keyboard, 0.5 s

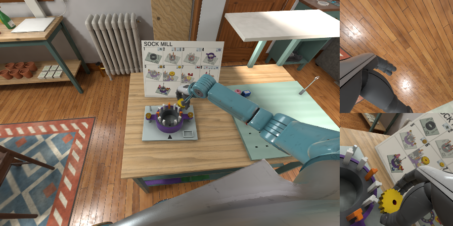R 66 572 482, 0 100 0, -45 0 89, 52, tips 15 12 124, 21 78 125, 4 79 125. L -248 787 -492, 15 25 -96, 18 -96 -22, 96, tips 15 12 123, 21 -106 124, 4 -106 125. Base. Head -21 54. Camera 1427, 0 81 59, 100 0 0

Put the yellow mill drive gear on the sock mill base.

R> f11 x15 thumb -1 0 0
